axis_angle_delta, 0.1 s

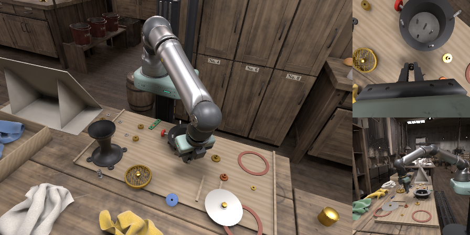R 555 365 76, -18 -18 -97, -69 73 0, 13. Camera 1011 461 610, -74 -24 -62, -36 93 6

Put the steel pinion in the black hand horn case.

position: -3.4 -0.9 3.0; rotation: 0.00 0.00 1.00 3.5; gripper: 0.0
